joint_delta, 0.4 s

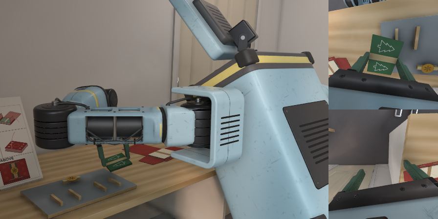R joints 130 62 -89 114 -83 97 -143, 464 -312 131, 0 -1 -100, -26 97 -1, 110. L joints 119 61 -86 118 99 -85 42, 441 250 77, -6 -19 -98, 25 95 -20, 75. Torso joints 343. Base. Camera -446 826 450, 74 -65 -18, -66 -75 4

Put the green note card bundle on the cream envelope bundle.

R499500499500499499500500 L514293486401476467427490
